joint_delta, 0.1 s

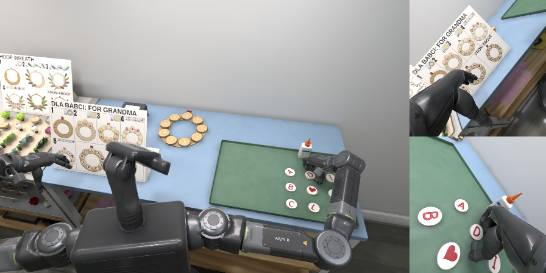R joints 107 111 -79 81 113 -74 -44, 336 -666 10, 0 0 -100, 97 22 0, 30, tips 16 16 107, 16 78 107, 6 43 74, -10 40 66, -21 39 59. L joints 103 96 -40 130 120 -84 6, 339 308 147, 3 -3 -100, -79 61 -4, 96, tips 15 12 123, 21 -106 124, 4 -106 125, -13 -107 122, -28 -104 102. Torso joints 107. Base. Camera -246 -168 880, 70 -7 -71, -11 -99 -1

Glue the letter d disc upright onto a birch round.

R500502483503506517493498t500502499i500497500r500500500l500500500
